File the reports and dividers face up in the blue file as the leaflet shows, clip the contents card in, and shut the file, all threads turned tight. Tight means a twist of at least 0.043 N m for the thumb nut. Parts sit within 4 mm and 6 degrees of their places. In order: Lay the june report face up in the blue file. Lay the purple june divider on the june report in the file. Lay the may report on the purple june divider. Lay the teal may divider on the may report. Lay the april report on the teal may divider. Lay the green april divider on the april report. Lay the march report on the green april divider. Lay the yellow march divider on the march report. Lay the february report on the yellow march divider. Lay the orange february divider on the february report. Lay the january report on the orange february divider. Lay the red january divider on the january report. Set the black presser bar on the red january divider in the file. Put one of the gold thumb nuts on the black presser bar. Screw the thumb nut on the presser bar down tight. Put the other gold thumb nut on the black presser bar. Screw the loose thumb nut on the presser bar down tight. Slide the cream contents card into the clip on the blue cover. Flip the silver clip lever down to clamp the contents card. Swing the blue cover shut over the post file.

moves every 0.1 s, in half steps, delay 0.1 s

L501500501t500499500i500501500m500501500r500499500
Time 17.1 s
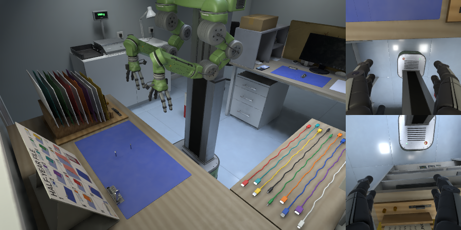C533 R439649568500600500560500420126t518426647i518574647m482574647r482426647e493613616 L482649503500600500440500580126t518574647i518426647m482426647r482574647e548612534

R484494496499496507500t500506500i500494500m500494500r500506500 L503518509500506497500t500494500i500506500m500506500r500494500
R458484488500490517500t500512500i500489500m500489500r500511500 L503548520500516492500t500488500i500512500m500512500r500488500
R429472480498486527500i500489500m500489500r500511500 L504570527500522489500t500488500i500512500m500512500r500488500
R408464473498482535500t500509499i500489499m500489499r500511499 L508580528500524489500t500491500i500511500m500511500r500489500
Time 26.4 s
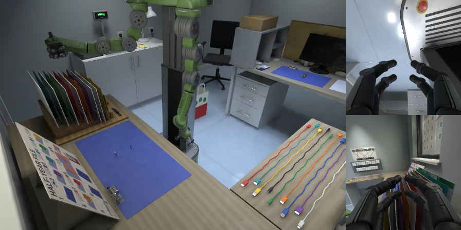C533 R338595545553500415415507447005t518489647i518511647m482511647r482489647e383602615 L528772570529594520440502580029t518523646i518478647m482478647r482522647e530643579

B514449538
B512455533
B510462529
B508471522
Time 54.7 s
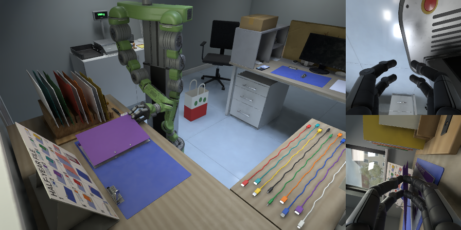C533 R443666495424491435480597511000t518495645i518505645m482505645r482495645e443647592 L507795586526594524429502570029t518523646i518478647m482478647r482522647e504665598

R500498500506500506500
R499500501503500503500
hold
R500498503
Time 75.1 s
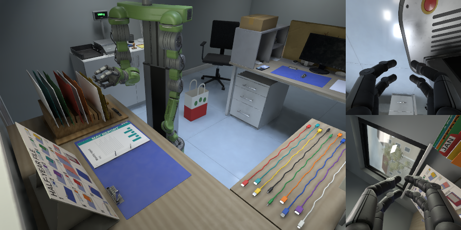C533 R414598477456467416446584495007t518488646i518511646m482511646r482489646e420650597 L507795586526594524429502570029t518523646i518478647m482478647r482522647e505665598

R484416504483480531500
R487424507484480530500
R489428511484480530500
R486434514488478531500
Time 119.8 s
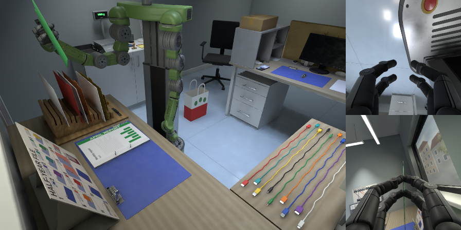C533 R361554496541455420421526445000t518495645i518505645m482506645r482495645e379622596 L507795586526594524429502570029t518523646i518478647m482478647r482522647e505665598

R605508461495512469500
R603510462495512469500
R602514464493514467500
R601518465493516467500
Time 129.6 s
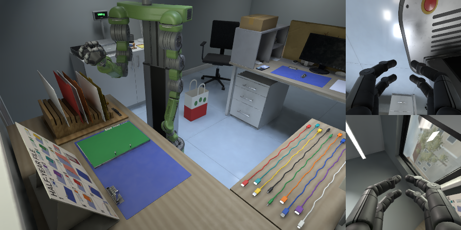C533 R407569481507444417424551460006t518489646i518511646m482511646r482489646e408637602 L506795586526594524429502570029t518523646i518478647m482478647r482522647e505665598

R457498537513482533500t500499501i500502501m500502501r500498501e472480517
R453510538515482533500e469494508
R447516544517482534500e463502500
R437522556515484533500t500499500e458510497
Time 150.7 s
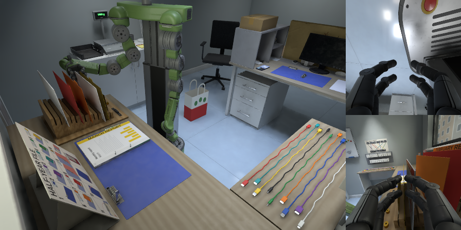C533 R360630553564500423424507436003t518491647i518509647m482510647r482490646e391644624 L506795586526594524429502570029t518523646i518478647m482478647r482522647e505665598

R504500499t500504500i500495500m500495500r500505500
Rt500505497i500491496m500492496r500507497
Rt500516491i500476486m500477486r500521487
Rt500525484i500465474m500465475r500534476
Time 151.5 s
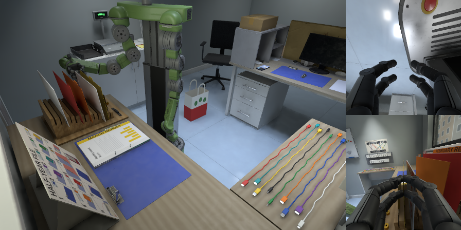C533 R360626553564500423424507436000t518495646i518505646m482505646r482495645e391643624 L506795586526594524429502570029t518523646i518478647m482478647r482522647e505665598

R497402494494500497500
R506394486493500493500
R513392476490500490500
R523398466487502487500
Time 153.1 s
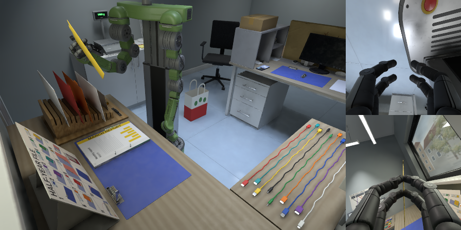C533 R391572502528453416422539452000t518495646i518505646m482505646r482495645e402639616 L506795586526594524429502570029t518523646i518478647m482478647r482522647e505665598

R559492411495520466500
R554504421495520466500
R553518434497520466500
R547538451500520466500
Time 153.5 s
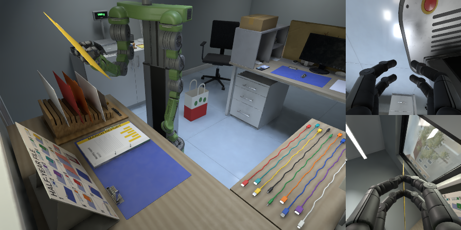C533 R401571484504445417428556459000t518495646i518505646m482505646r482495645e406640606 L506795586526594524429502570029t518523646i518478647m482478647r482522647e505665598

R543556469503520466500
R540574489507522468500
R537582503509522469500
R535590510509522469500
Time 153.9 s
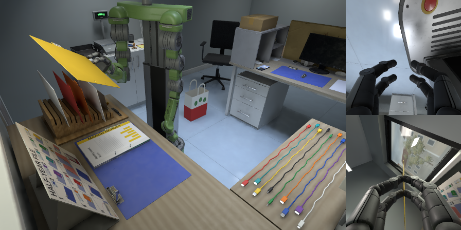C533 R410584478478450416438573472000t518495646i518505646m482505646r482495645e413647600 L507795586526594524429502570029t518523646i518478647m482478647r482522647e505665598

R535592513509520469500
R538596516509520469500
R538598519509520469500
R541600521509520469500
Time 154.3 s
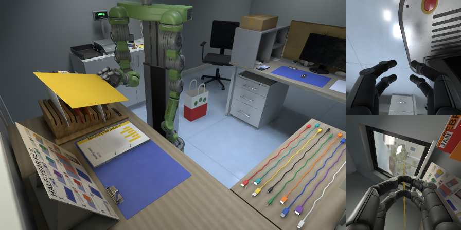C533 R417605481456463418453587485000t518495646i518505646m482505646r482495645e419652601 L507795586526594524429502570029t518523646i518478647m482478647r482522647e505665598

R542598523510520470500
R544596524509520472500
R545596526509518472500
R548594526507518473500
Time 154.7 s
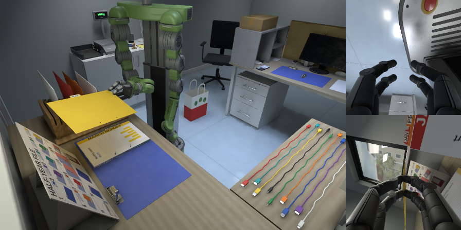C533 R426626486439479424471596497000t518495646i518505646m482505646r482495645e426652600 L507795586526594524429502570029t518523646i518478647m482478647r482522647e505665598

R548594526509518475500
R547590527509516475500
R545584529507516476500
R539568526506514480500
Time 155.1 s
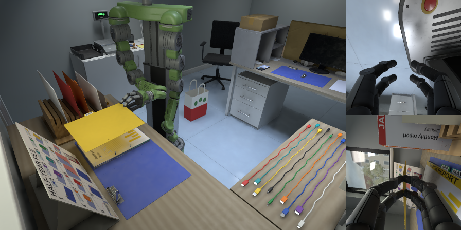C533 R436647491428496431489599505000t518495646i518505646m482505646r482495645e434651597 L507795586526594524429502570029t518523646i518478647m482478647r482522647e505665598

R530550519504510484500
R515526510
hold
hold
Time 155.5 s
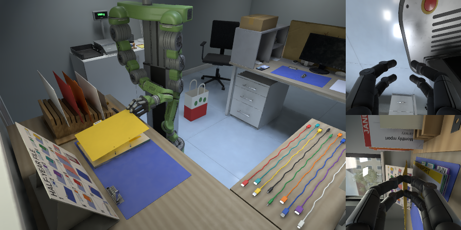C533 R442656495423504436498600508000t518494646i518505646m482505645r482495645e440648594 L507795586526594524429502570029t518523646i518478647m482478647r482522647e505665598

hold
hold
hold
R497500503
hold
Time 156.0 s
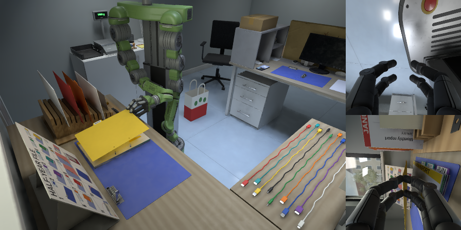C533 R442656495424504436499600508000t518494646i518505646m482505645r482495645e440648594 L507795586526594524429502570029t518523646i518478647m482478647r482522647e505665598

R497498503
hold
hold
R500514503497500506500
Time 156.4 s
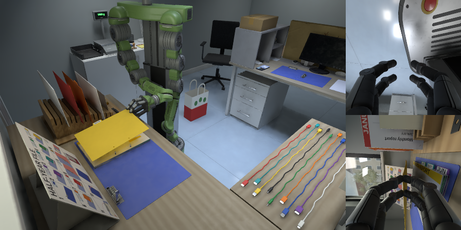C533 R441656495424504436499600508000t518494646i518505646m482505645r482495645e440649594 L507795586526594524429502570029t518523646i518478647m482478647r482522647e505665598

R501528504496500513500t500526483m500465475r500534476
R503534506496500516500
R504532504496498513500
R501526504497498511500
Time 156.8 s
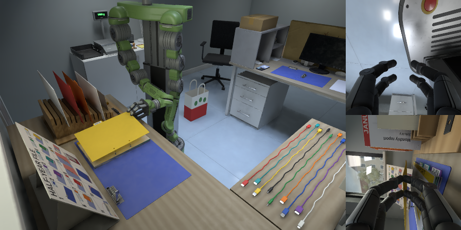C533 R442662495423496436490599506000t518494646i518505646m482505645r482495645e441649594 L507795586526594524429502570029t518523646i518478647m482478647r482522647e505665598

R500518503497500508500
R500508503499500504500
R501502501503500503500
R500500500504500504500
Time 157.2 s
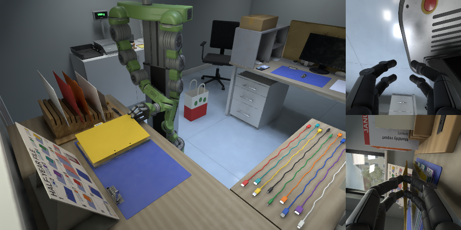C533 R442665495424492435485599505000t518494646i518505646m482505645r482495645e442649592 L507795586526594524429502570029t518523646i518478647m482478647r482522647e505665598

R500498500506500506500
R500498500508500509500
R501498499508500509500
hold
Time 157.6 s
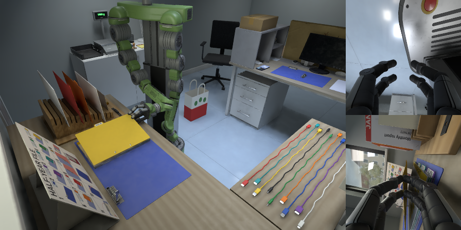C533 R443666495425492435480597511000t518495646i518505646m482505645r482495645e442649592 L507795586526594524429502570029t518523646i518478647m482478647r482522647e505665598

R499498501501500501500
hold
hold
R499500501507502487500t500521488i500471482m500472483r500527484
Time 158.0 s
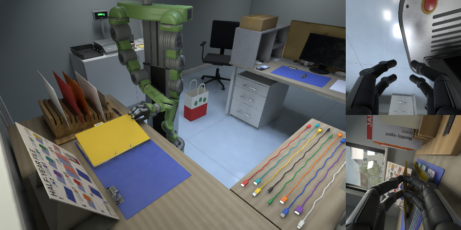C533 R443665495425492435479597512000t518494646i518505646m482505645r482495645e442649592 L507795586526594524429502570029t518523646i518478647m482478647r482522647e505665598

R499502501513506473500t500507496i500489495m500490495r500510495
R499502504516506468500t500499500i500501500m500501500r500499500
R497504503517506469500t500498500m500501500
R497506503517506469500t500498500i500501500m500501500r500499500
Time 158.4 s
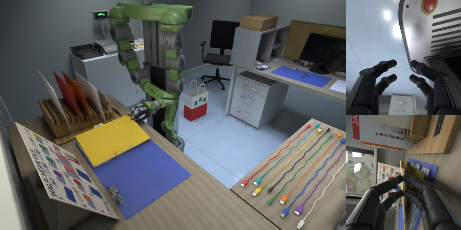C533 R443667495423512438497598522000t518493646i518507647m482507646r482493646e442648592 L507795586526594524429502570029t518523646i518478647m482478647r482522647e505665598

R497508503517506469500t500498499i500501499m500501499r500498499
R496510501517506469500t500495500i500505500m500505500r500495500
R496510501516506470500t500497500i500504499m500503499r500496500
R499506501509504480500t500495501i500508500m500506501r500494501
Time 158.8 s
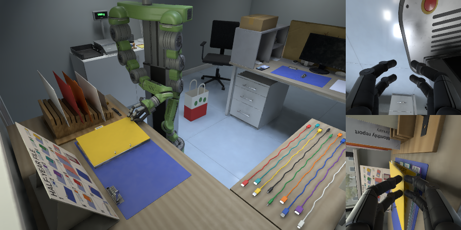C533 R442670495426536444520592533005t518489646i518510646m482510646r482490645e441646591 L507795586526594524429502570029t518523646i518478647m482478647r482522647e505665598

Ri500507500
Rt500497501i500505500m500504501
Ri500501500
R504498507t500499500i500498500
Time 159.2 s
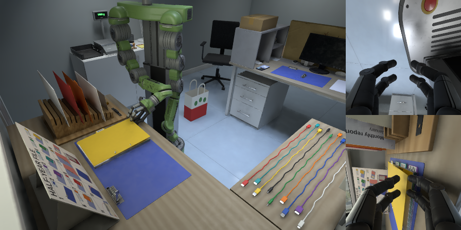C533 R442670495427542446526590535016t518486646i518518646m482515647r482485646e441645590 L507795586526594524429502570029t518523646i518478647m482478647r482522647e505665598

R510498513
R517494517
R521492519
R514494514
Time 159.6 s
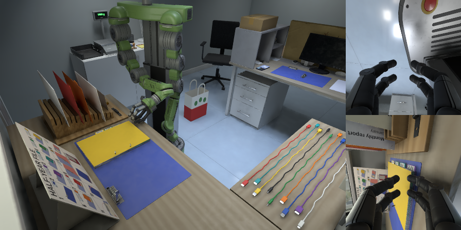C533 R445670498427542446526590535015t518485646i518516646m482515647r482485646e442645591 L507795586526594524429502570029t518523646i518478647m482478647r482522647e505665598

R504498507
hold
hold
R479474490497494508500
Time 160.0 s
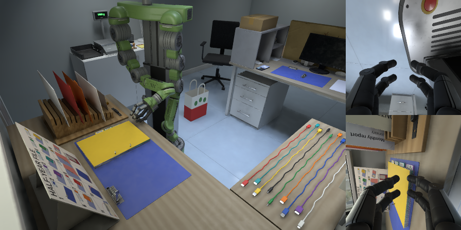C533 R446669499427542446526590535015t518485646i518516646m482515647r482485646e442645592 L507795586526594524429502570029t518523646i518478647m482478647r482522647e505665598

R461448477493490516500
R446430469487486521500
R441420466486482525500
R439414464484482527500
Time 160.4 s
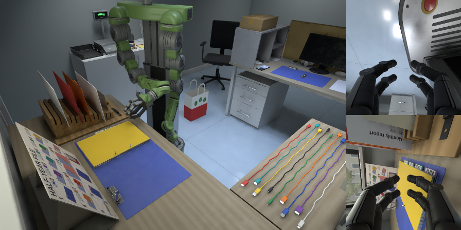C533 R438658493428530438512594531015t518485646i518516646m482515647r482485646e438647593 L507795586526594524429502570029t518523646i518478647m482478647r482522647e505665598

R444410466484482527500
R448408467484480530500
R451406467484480530500t500502500i500498500m500497500r500502500
R454406470483478528500t500503499i500495498m500494498r500505498
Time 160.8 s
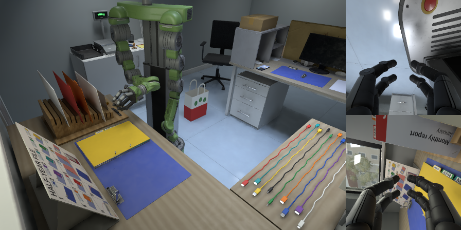C533 R426638485434509426489597521015t518485646i518515646m482515647r482485646e431649596 L507795586526594524429502570029t518523646i518478647m482478647r482522647e505665598

R456406473481478530500t500512495i500482493m500482492r500518493
R462406479483478531500t500502499i500497499m500496498r500503499
R465408481483480531500t500509497i500488495m500487495r500512495
R470410484481478530500t500495503i500507504m500506503r500494503
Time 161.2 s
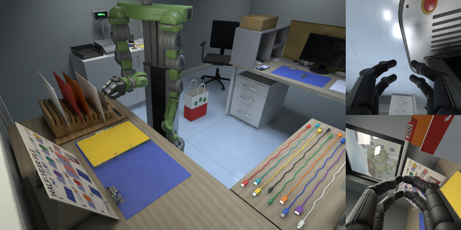C533 R418617479447486417466594507000t518491644i518506643m482507644r482493644e424651598 L507795586526594524429502570029t518523646i518478647m482478647r482522647e505665598

R473414487483478528500i500506503m500506503
R477416491484478530500
R480418494483478531500t500498501
R482420498481478530500
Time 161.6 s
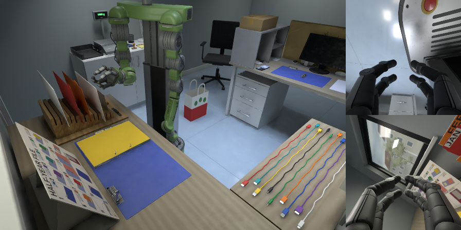C533 R413599475465467412447584489008t518487647i518512646m482512646r482488646e419651599 L507795586526594524429502570029t518523646i518478647m482478647r482522647e505665598

R484424501484478530500
R487430507486478531500
R484436513486478531500
R480448520491478531500
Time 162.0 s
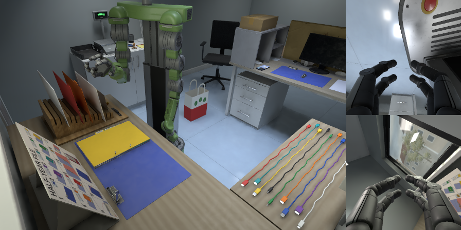C533 R411583476488452413433568471009t518487647i518512646m482512646r482488646e413648599 L507795586526594524429502570029t518523646i518478647m482478647r482522647e505665598

R474456525496480533500t500502500i500499500m500499500r500501500
R469468534500480534500t500505498i500494498m500494498r500506498e474426539 Le501500501
R464478538503480534500t500502500i500499500m500499500r500501500e474448531 Le503500503
R462492538508480534500t500505498i500494498m500493498r500506498e474468522 Le499500496
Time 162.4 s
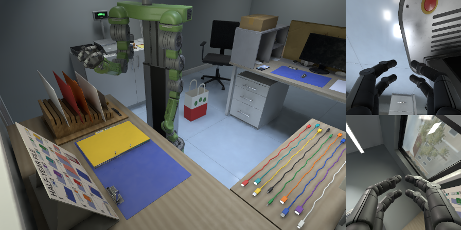C533 R405575481513450414424551459004t518490646i518510646m482510646r482490646e407634605 L506795586526594524429502570029t518523646i518478647m482478647r482522647e505666598

R456498541511482534500t500499501i500502501m500502501r500498501e474488511
R449506545511482534500e469502503
R443512551511482534500t500497501e465510496 Le501500499
R433518560510484533500e459516493
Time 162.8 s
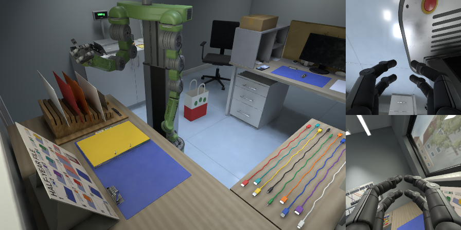C533 R396576490535463414419535452004t518490646i518510646m482510646r482490646e402630609 L507795586526594524429502570029t518523646i518478647m482478647r482522647e505666599

R422522566510486530500e452520491 Le499500496
R418528567510488527500e451514495
R416526569507492524500e456500504
R416530566504494518500
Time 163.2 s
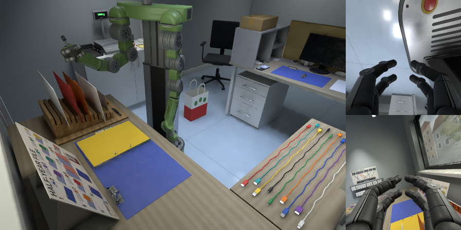C533 R379582504549479415418522447006t518489647i518511646m482511646r482489646e393634608 L506795586526594524429502570029t518523646i518478647m482478647r482522647e505665598

R416528566504494513500
R418528565504496513500
R418528565504498513500
R416528563504496513500
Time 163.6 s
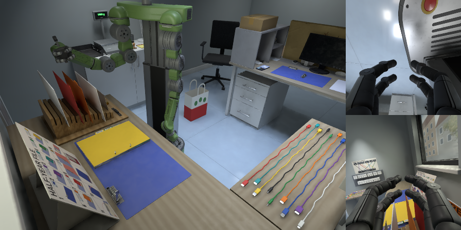C533 R361589518552487416417515446006t518489647i518511646m482511646r482489646e384633611 L506795586526594524429502570029t518523646i518478647m482478647r482522647e505665598

R416530563504496513500
R415530562503496514500
R413532557504496513500
R412538539503494511500
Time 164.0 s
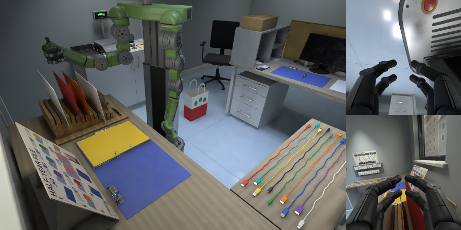C533 R342597531555495417417509445006t518489647i518511646m482511646r482489646e374631613 L506795586526594524429502570029t518523646i518478647m482478647r482522647e505665598

R412548514501492510500
R421554477501490507500
R434558447501490504500
R452550437500490503500
